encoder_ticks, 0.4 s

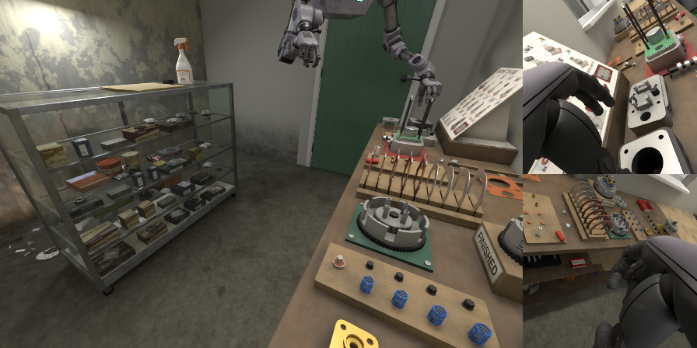R joints -5 14 126 10 -83 8, 431 -315 1119, 0 0 -100, 100 0 0, 23, tips 15 20 109, 23 72 110, 5 43 74, -11 40 66, -27 38 59. L joints -27 35 103 66 -23 -39, 363 371 954, 28 -14 -95, -88 35 -32, 77, tips 15 -1 124, 25 -93 125, 5 -93 125, -11 -40 66, -27 -38 59. Torso joints 695. Base. Camera 1401 -686 1143, -87 15 -46, 17 99 1
1987,2206,3482,2165,1104,2139,23,15,20,109,23,72,110,5,43,74,-11,40,66,-27,38,59,1735,2442,3220,2798,1791,1602,77,15,-1,124,25,-93,125,5,-93,125,-11,-40,66,-27,-38,59,695,0,0,2048

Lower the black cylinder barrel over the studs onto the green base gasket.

1987,2206,3482,2165,1104,2139,23,15,19,109,23,72,110,5,43,73,-11,41,66,-27,38,59,1759,2479,3113,3180,1783,1223,77,15,-1,124,25,-93,125,5,-93,125,-11,-40,65,-27,-38,59,695,0,0,2048
